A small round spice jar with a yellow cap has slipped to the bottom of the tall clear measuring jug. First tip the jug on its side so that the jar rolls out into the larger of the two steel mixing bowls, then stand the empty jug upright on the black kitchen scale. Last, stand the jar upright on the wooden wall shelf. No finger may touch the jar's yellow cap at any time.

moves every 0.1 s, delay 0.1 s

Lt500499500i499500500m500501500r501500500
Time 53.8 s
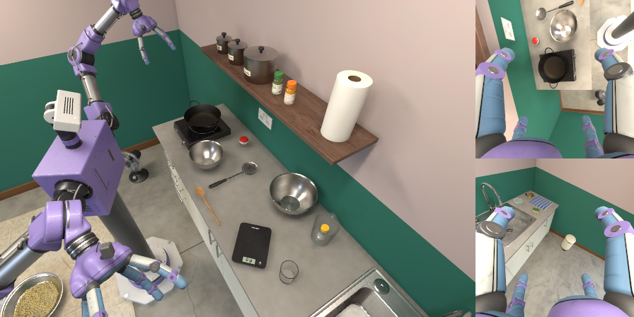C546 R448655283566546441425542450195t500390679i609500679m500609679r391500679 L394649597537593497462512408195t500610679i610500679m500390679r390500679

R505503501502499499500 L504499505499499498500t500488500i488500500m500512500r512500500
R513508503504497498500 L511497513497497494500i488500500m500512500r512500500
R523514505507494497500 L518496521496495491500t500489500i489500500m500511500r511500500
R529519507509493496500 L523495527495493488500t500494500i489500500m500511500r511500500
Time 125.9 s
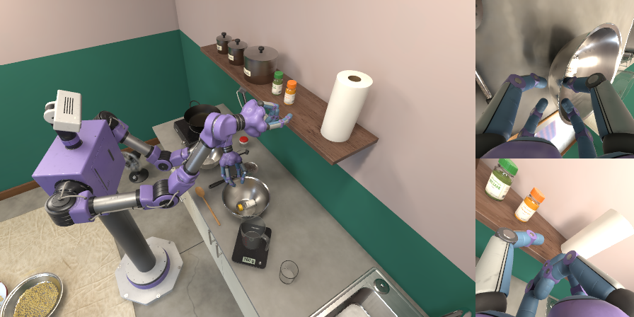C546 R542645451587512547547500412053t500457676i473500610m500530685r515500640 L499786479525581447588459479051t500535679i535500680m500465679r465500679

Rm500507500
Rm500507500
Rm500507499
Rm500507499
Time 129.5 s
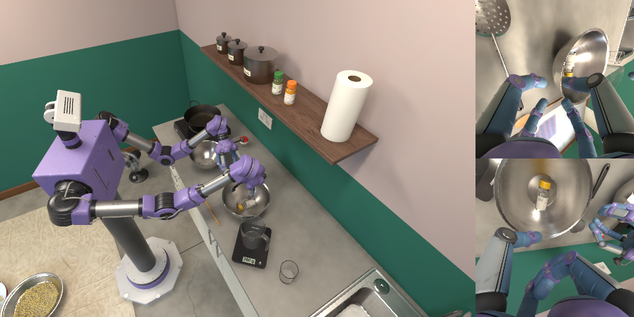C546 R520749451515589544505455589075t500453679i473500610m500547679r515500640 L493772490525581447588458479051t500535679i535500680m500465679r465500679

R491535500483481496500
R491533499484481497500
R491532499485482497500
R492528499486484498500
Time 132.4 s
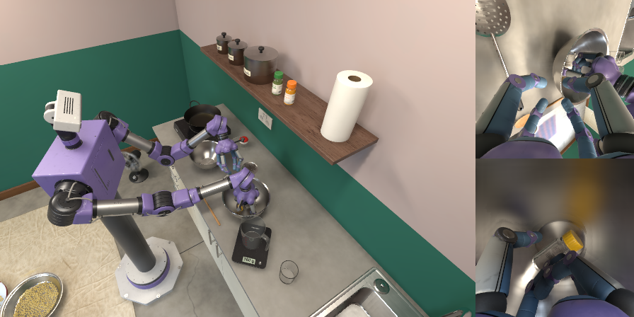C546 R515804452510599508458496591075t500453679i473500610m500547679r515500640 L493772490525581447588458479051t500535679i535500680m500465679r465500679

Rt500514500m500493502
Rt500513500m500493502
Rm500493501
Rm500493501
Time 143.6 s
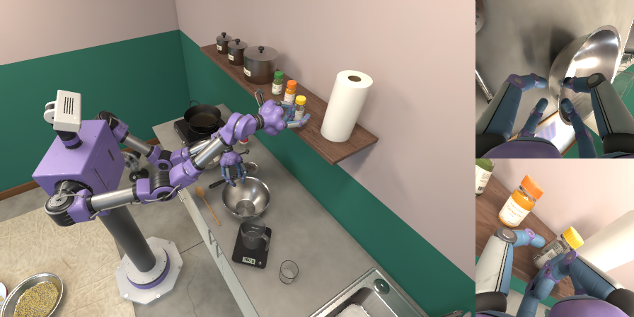C546 R560650460588509547548498412063t500462669i474500610m500544685r515500640 L499786479525581447588458479051t500535679i535500680m500465679r465500679

Rt500501500m500507499
Rm500507499
Rt500499501m500507498
Rt500499501
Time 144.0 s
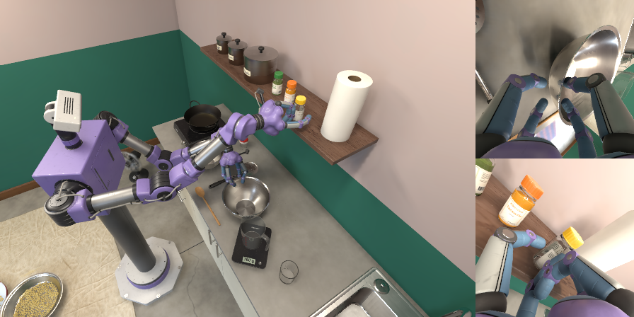C546 R560650460588509547548498412069t500463669i474500610m500551684r515500640 L499786479525581447588458479051t500535679i535500680m500465679r465500679

Rt500498502m500502498
Rm500499498
R499500499t500498502m500497497 Lt500493500i493500500m500506500r506500500
R493500496t500498502m500496497 Lt500488500r511500500
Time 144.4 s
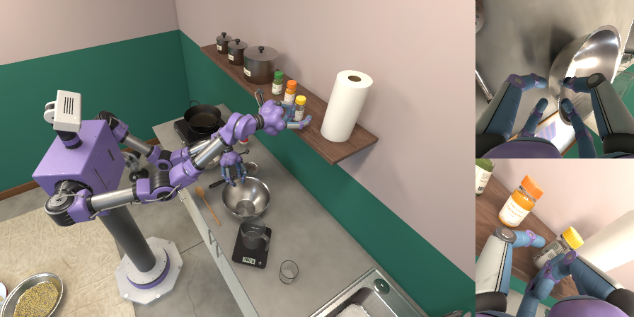C546 R560650460588509547548498412072t500461671i474500610m500553681r515500640 L499786479525581447588458479050t500535679i535500680m500465679r465500679

R486499492t500498503 Lt500494499i493500499m500507499r505500499
R482499490t500497503 Lt500494499i493500499m500507499r506500499
R481498490t500497503 Li496500498m500504498r503500499
R480500489t500496503 Lt500491496i487500494m500512494r512500495
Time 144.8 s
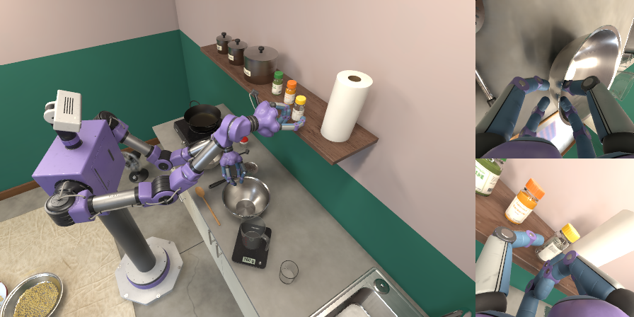C546 R553649456588509547548498412073t500457675i474500610m500549678r515500640 L499786479525581447588458479032t500525679i526500679m500473679r474500678

R477501488t500496503 Lt500485492i479500488m500521488r521500489
R474504486t500495503 Lt500489494i485501492m499516492r515500492
R471506484t500496502 L501500500500499500500t500490495i486503492r512499493
R471509484 L510499499500496500500t500494497i489503494m498510495r509498495
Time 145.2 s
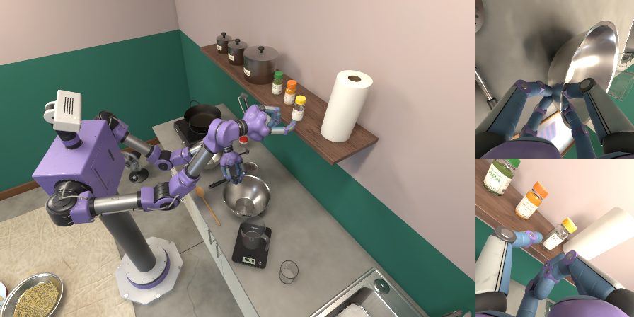C546 R543650451588509547548498412077t500452678i474500610m500549678r515500640 L499786479525581447588459479012t500516674i516497674m502484673r486502673

R474510485 L520499497500494500500t500495498i491503495m498508496r508498496
R479510488 L526499496500492500500t500495497i490503494m498509495r508498495
R484507491 L528499495499490499500t500496498i492503496m497506497r506498497
R491503495 L529499495499490499500t500498499i495503497m497504498r504498498
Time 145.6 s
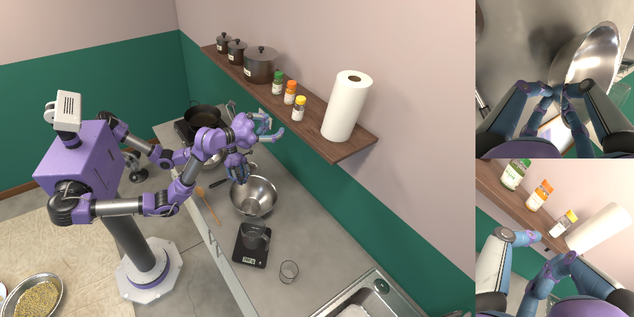C546 R533654445588509547548498412079t500451679i474500610m500549678r515500640 L508786478529582450590460486011t500515674i515497673m503484673r486502673

L530499495500490499500t500499500i496503499m497502499r502498499
L531498495500490499500t500501500i498503499m497501499r501498499
L530499495500490498500i499503499m497500500r500498500
L530499495500490498500t500501501i500503500m497498501r499498501
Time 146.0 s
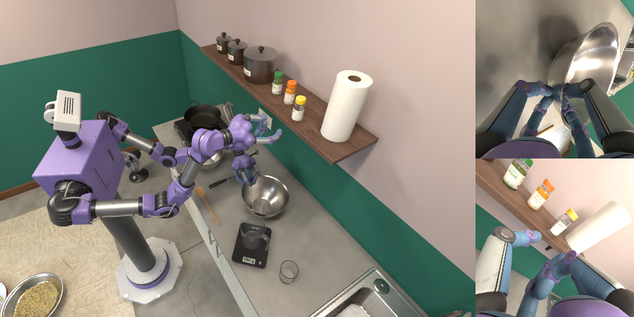C546 R532655444588509547548498412079t500451679i474500610m500549678r515500640 L521786476535581454591460499013t500517675i516497674m503484673r486502673

L530500495500490499500t500499500i499503500m497500501r500498500
L530499494500490499500t500497499i496502499m497502500r503498499
L529499494500490499500t500497499i497502499r502499499
L529499494500490499500t500498500i498502499m498501500r501499500
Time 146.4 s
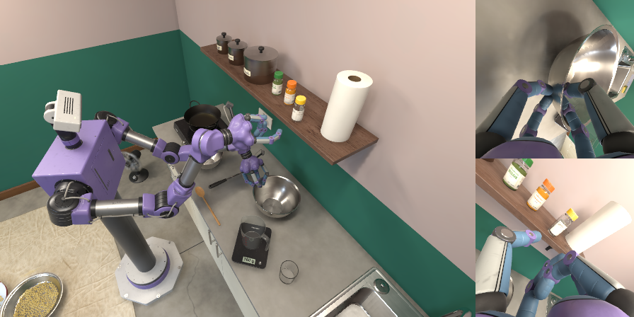C546 R532655444588509547548498412079t500451679i474500610m500549678r515500640 L535786473542581460591459513014t500517676i516498675m502483674r485501674

L529499494500490499500t500500501i500502500m498499501r499499501
L526499495500492499500t500502501i502502501m498497502r497499502
L520499496500494498500i503502502m498496502r496499502
L511500498500496499500t500502501m498496502
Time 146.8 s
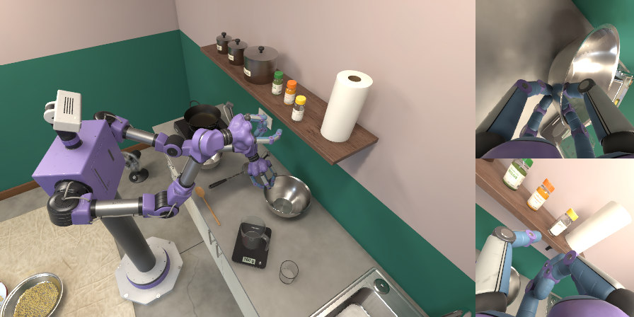C546 R532655444588509547548498412079t500451679i474500610m500549678r515500640 L545786471546581465589459522017t500518677i518499676m502482675r483500675

L504500500i502501502m498497502r497500502
Lt500501501i502501501m498498502
Lr498500502
Lt500501501i502501501m498499501r498500501
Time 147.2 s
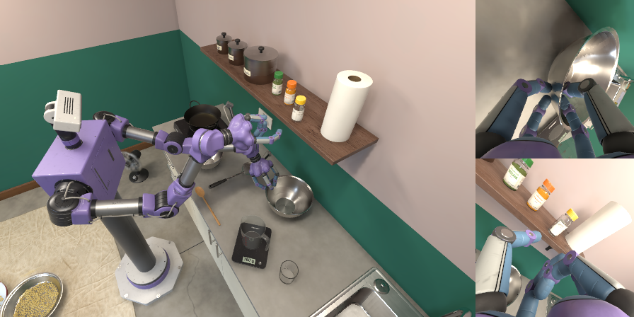C546 R532655444588509547548498412079t500451679i474500610m500549678r515500640 L547786471547581466588459524023t500520678i521499678m502478678r480500678

L501500500500498499500
L502500500500496499500m499499500
L503500500500495500500
L503499500500495500500
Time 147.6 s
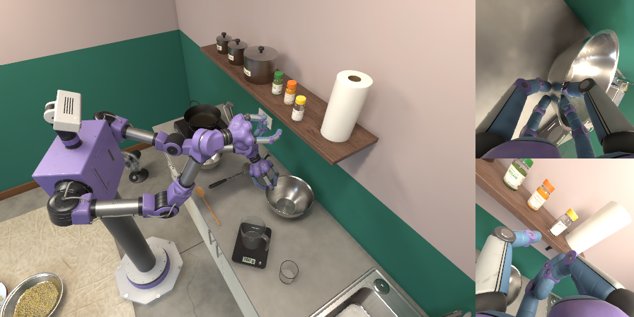C546 R532655444588509547548498412079t500451679i474500610m500549678r515500640 L548786471549581468587458527025t500521679i523500679m502476678r478500678

L503499500500495500500
L503501500500495500500m498500500
L503500501500495500500
L503500500500496500500
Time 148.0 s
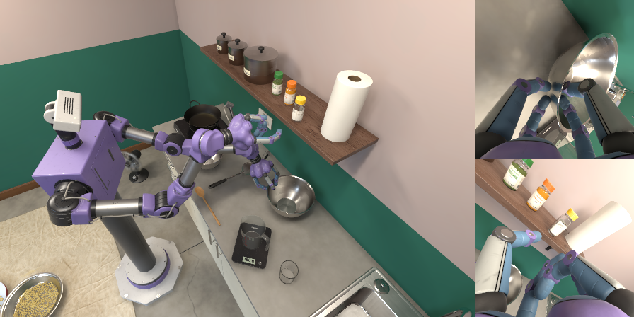C546 R532655444588509547548498412079t500451679i474500610m500549678r515500640 L549786472551581471585459533026t500521679i523500679m502475679r478500678

L502500500500497500500
hold
L500500501
hold
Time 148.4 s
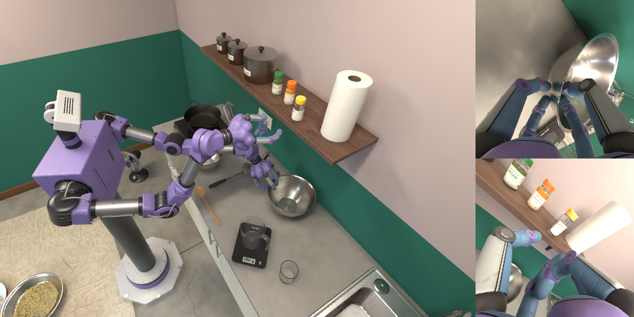C546 R532655444588509547548498412079t500451679i474500610m500549678r515500640 L550786472552581473584459536026t500521679i523500679m502475679r478500678

Lr499500500
Lt500505500i504500499m498497500r495500500
Lt500513500i511500500m498490500r488500501
Lt500516500i515500500m499486501r484500501
Lt500514500i513500500m499487500r486500500
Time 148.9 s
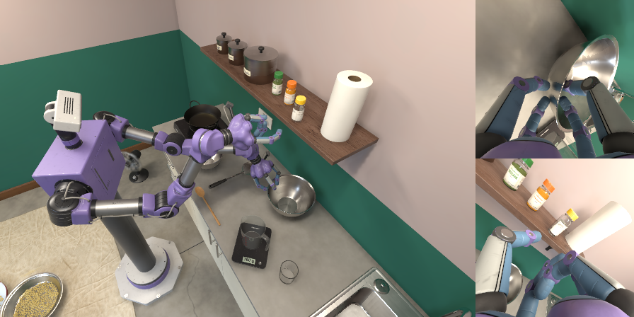C546 R532655444588509547548498412079t500451679i474500610m500549678r515500640 L550786472552581473584459536040t500529679i529500679m501470679r472500679

Lm499490500
Lm499495500r496500500
Lm500499500
hold
